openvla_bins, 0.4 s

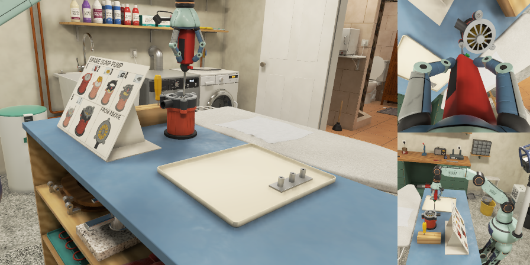R -44 -244 989, -1 93 38, 62 -29 73, 41, tips 0 -25 145, 24 16 145, -27 16 146. Base. Camera 358, 4 -95 -31

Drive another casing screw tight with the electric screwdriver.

128 134 130 128 129 128 46 127 128 128 127 128 127 129 128 128 128 128 128
